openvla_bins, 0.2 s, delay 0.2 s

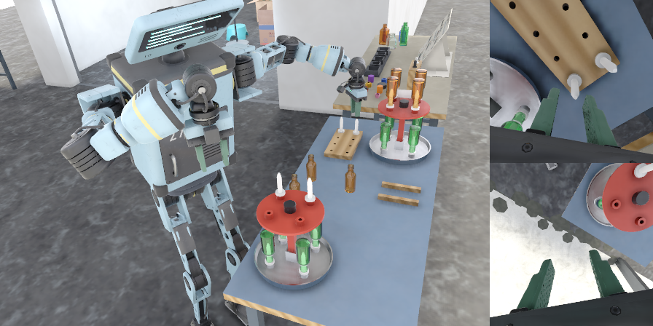R -75 0 1011, 12 84 53, 94 -27 22, 46. L 493 -229 1836, 11 84 54, -24 -50 83, 32. Base. Camera 995, -11 -83 -54

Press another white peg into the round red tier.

128 128 128 128 128 128 106 128 128 128 128 128 128 73 128 128 128
